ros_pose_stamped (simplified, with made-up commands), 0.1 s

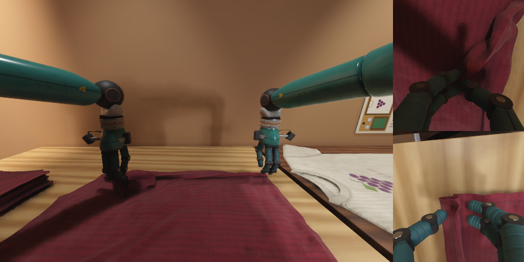R 629 -242 49, 0 0 -100, -100 2 0, 29, tips 0 -25 145, 12 22 148, -12 20 147. L 555 230 62, 0 0 -100, 100 0 0, 0, tips 0 7 146, 12 -5 148, -12 -4 147. Base. Head 0 14. Camera 202 0 288, 97 0 -24, 0 -100 0
right_pose: {position: {x: 0.6285, y: -0.2423, z: 0.0494}, orientation: {x: 0.701, y: -0.713, z: 0.000, w: 0.002}}
right_gripper: {position: 0.0288}
right_thumb: {thumb_x: 0.0000, thumb_y: -0.0249, thumb_z: 0.1445}
right_index: {index_x: 0.0115, index_y: 0.0219, index_z: 0.1476}
right_middle: {middle_x: -0.0115, middle_y: 0.0200, middle_z: 0.1472}
left_pose: {position: {x: 0.5549, y: 0.2302, z: 0.0624}, orientation: {x: -0.708, y: -0.707, z: 0.003, w: 0.001}}
left_gripper: {position: 0.0000}
left_thumb: {thumb_x: 0.0000, thumb_y: 0.0067, thumb_z: 0.1464}
left_index: {index_x: 0.0115, index_y: -0.0047, index_z: 0.1482}
left_middle: {middle_x: -0.0115, middle_y: -0.0043, middle_z: 0.1469}
base: {forward: 0.0000, left: 0.0000, turn_left: 0.000}
head: {pan: 0.001, tilt: 0.244}

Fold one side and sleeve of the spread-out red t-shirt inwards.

right_pose: {position: {x: 0.6305, y: -0.2423, z: 0.0484}, orientation: {x: 0.701, y: -0.713, z: 0.000, w: 0.002}}
right_gripper: {position: 0.0348}
right_thumb: {thumb_x: 0.0000, thumb_y: -0.0259, thumb_z: 0.1445}
right_index: {index_x: 0.0115, index_y: 0.0249, index_z: 0.1466}
right_middle: {middle_x: -0.0115, middle_y: 0.0251, middle_z: 0.1475}
left_pose: {position: {x: 0.5549, y: 0.2302, z: 0.0626}, orientation: {x: -0.708, y: -0.706, z: 0.003, w: 0.001}}
left_thumb: {thumb_x: 0.0000, thumb_y: -0.0228, thumb_z: 0.1278}
left_index: {index_x: 0.0115, index_y: 0.0204, index_z: 0.1339}
left_middle: {middle_x: -0.0115, middle_y: 0.0164, middle_z: 0.1355}
head: {pan: 0.001, tilt: 0.241}
